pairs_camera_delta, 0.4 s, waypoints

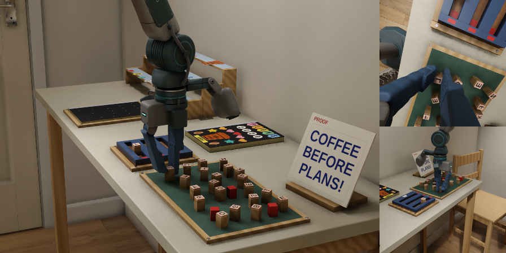R -40 86 1328, -1 96 30, 88 -13 45, 15. Camera 502, 0 -95 -30

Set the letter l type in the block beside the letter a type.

position x=-2 y=-38 z=-7 rotation rx=+0.1 ry=-6.0 rz=-2.0 grip=-4
